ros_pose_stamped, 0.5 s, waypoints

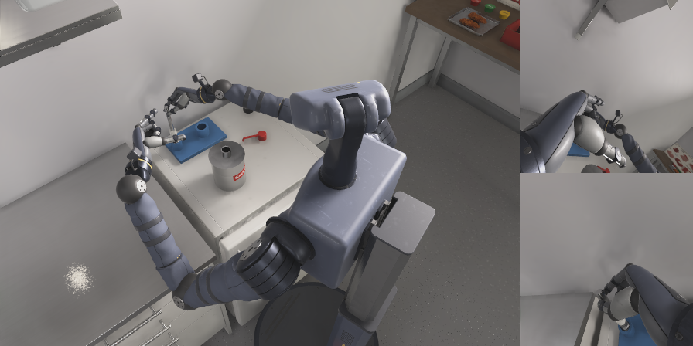R 779 -134 215, 31 80 -51, 93 -36 0, 1, tips 15 34 124, 16 58 126, 7 44 65, -10 41 57, -21 41 52. L 550 39 421, -10 -99 -14, -97 13 -20, 72, tips 15 12 123, 16 -105 124, 6 -44 74, -10 -40 67, -21 -39 59. Base. Camera -149 509 1220, 39 -48 -79, -80 -60 -3
right_pose: {position: {x: 0.7787, y: -0.1337, z: 0.2147}, orientation: {x: -0.717, y: -0.490, z: -0.408, w: 0.281}}
right_gripper: {position: 0.0014}
right_thumb: {thumb_x: 0.0150, thumb_y: 0.0343, thumb_z: 0.1244}
right_index: {index_x: 0.0163, index_y: 0.0576, index_z: 0.1259}
right_middle: {middle_x: 0.0066, middle_y: 0.0437, middle_z: 0.0646}
right_ring: {ring_x: -0.0095, ring_y: 0.0409, ring_z: 0.0570}
right_little: {little_x: -0.0214, little_y: 0.0408, little_z: 0.0521}
left_pose: {position: {x: 0.5504, y: 0.0391, z: 0.4212}, orientation: {x: 0.448, y: -0.607, z: 0.486, w: 0.441}}
left_gripper: {position: 0.0718}
left_thumb: {thumb_x: 0.0151, thumb_y: 0.0123, thumb_z: 0.1230}
left_index: {index_x: 0.0156, index_y: -0.1055, index_z: 0.1238}
left_middle: {middle_x: 0.0059, middle_y: -0.0435, middle_z: 0.0742}
left_ring: {ring_x: -0.0101, ring_y: -0.0402, ring_z: 0.0665}
left_little: {little_x: -0.0214, little_y: -0.0387, little_z: 0.0595}
base: {forward: 0.0000, left: 0.0000, turn_left: 0.000}

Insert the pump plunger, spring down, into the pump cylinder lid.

right_pose: {position: {x: 0.7698, y: -0.1355, z: 0.2862}, orientation: {x: -0.717, y: -0.490, z: -0.408, w: 0.281}}
right_gripper: {position: 0.0000}
right_thumb: {thumb_x: 0.0161, thumb_y: 0.0464, thumb_z: 0.1207}
right_index: {index_x: 0.0181, index_y: 0.0454, index_z: 0.1218}
right_middle: {middle_x: 0.0066, middle_y: 0.0447, middle_z: 0.0629}
right_ring: {ring_x: -0.0102, ring_y: 0.0434, ring_z: 0.0556}
right_little: {little_x: -0.0210, little_y: 0.0409, little_z: 0.0521}
left_pose: {position: {x: 0.5500, y: 0.0391, z: 0.4214}, orientation: {x: 0.447, y: -0.607, z: 0.486, w: 0.441}}
left_gripper: {position: 0.0710}
left_thumb: {thumb_x: 0.0150, thumb_y: 0.0120, thumb_z: 0.1231}
left_index: {index_x: 0.0157, index_y: -0.1056, index_z: 0.1242}
left_middle: {middle_x: 0.0059, middle_y: -0.0431, middle_z: 0.0747}
left_ring: {ring_x: -0.0102, ring_y: -0.0394, ring_z: 0.0674}
left_little: {little_x: -0.0209, little_y: -0.0386, little_z: 0.0603}
